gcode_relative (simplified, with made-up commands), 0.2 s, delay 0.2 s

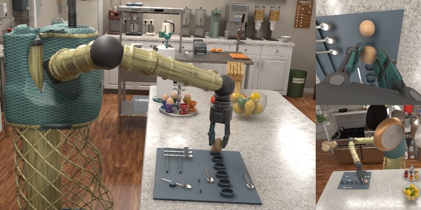R 799 -385 92, 0 0 -100, 97 -24 0, 40. Base. Camera 750 -1898 665, -13 95 -28, 99 15 4

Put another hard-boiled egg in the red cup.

G91 G1 X-13.7 Y44.4 Z5.4 A0.0 B-0.1 C1.9 S37.5
